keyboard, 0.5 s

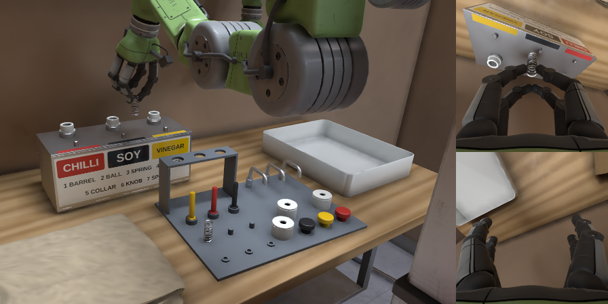R 73 244 1233, 0 100 0, -98 0 -22, 126, tips 18 -74 147, 18 74 147, -18 74 147, -18 -74 147. L -210 249 906, -27 94 20, -60 0 -80, 12, tips 18 13 147, 18 -15 147, -18 -6 144, -18 6 144. Base. Camera 501, 3 39 92, 100 -6 0

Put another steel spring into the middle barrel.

R> a1 w1 L> a58 f16 w43 q1 x12
